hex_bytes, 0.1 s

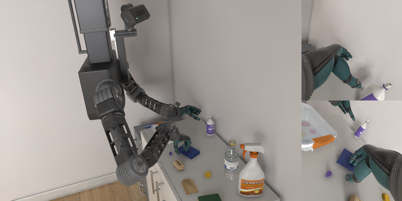R 90 919 1205, 0 100 -1, 80 0 60, 40, tips 15 19 124, 23 74 125, 7 74 125, -10 40 66. L 226 862 1481, 87 45 -20, -22 0 -98, 86, tips 15 3 124, 21 -97 126, 4 -98 125, -12 -98 122. Base. Camera 955, -4 44 90, 100 9 0

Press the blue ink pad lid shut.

80E81078B8117EB88E9428008008007F37F98018008008008008008008008008008008008001B1800800800800800800800800800800800800800800800
